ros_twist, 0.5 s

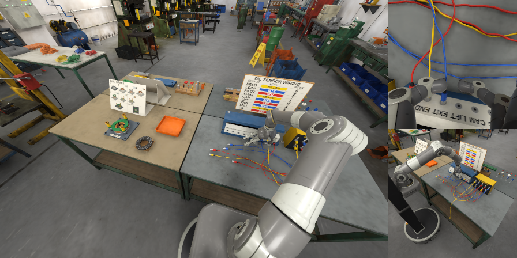R 704 -146 94, 2 -12 -99, -9 99 -12, 18, tips 0 -22 158, 30 124 157, 0 20 160, -30 125 157. Base. Camera 16 179 889, 64 19 -74, 29 -96 0

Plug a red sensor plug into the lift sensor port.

twist: {linear: {x: -0.101, y: 0.107, z: -0.014}, angular: {x: 0.07, y: 0.03, z: 0.65}}
gripper: {position: 0.018}
thumb: {thumb_x: 0.000, thumb_y: 0.000, thumb_z: 0.000}
index: {index_x: 0.000, index_y: 0.000, index_z: 0.000}
middle: {middle_x: 0.000, middle_y: 0.000, middle_z: 0.000}
ring: {ring_x: 0.000, ring_y: 0.000, ring_z: 0.000}
cmd_vel: {linear: {x: 0.000, y: 0.000}, angular: {z: 0.000}}
